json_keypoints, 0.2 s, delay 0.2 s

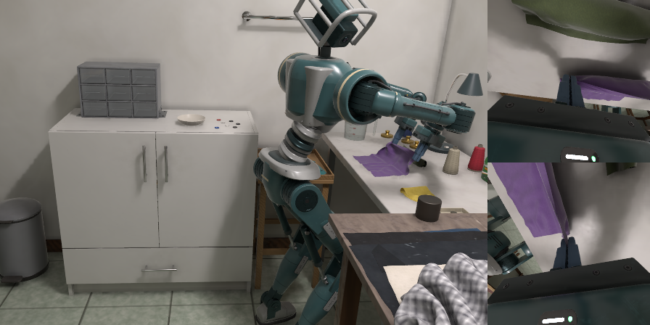R 437 -100 836, -35 11 -93, 89 -27 -37, 2. L 500 107 833, -35 10 -93, -35 -94 3, 2. Base. Camera -842 -1400 1416, 36 87 -35, 93 -37 4
{"right": {"points": [478.9, -112.8, 947.2, 427.2, -96.8, 839.6, 446.5, -102.8, 831.6]}, "left": {"points": [542.1, 94.6, 944.8, 496.7, 96.8, 833.2, 504.2, 117.1, 832.7]}, "base": [0.0, 0.0, 0.000]}

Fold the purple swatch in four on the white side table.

{"right": {"points": [436.9, -100.8, 1015.6, 392.5, -87.7, 904.5, 410.7, -93.3, 898.3]}, "left": {"points": [501.5, 110.2, 1013.4, 463.6, 110.9, 899.1, 469.8, 130.7, 899.1]}, "base": [-0.1, 0.0, 0.000]}
